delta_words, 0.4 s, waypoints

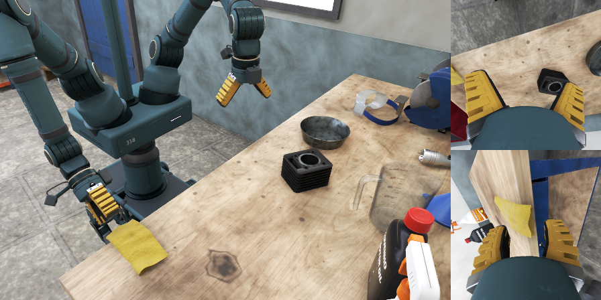R -281 589 551, 59 61 -52, -46 79 41, 54. L 51 391 777, 0 100 0, 91 0 41, 87. Camera 1517, 0 58 82, 100 -1 0

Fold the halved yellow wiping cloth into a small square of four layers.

R right 28 down 25 near 17 cw 2 close 15 L right 0
